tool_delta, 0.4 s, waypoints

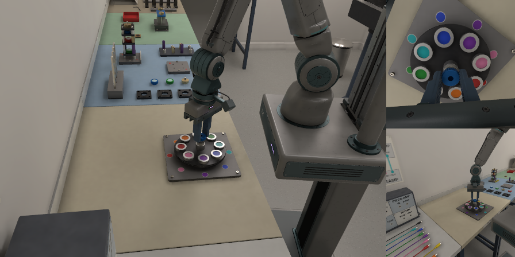R 52 560 753, 0 100 0, -68 0 -73, 27. Base. Camera 1490, 3 58 81, 100 -5 0

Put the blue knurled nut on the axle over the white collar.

R499499501501500599473 B500500500
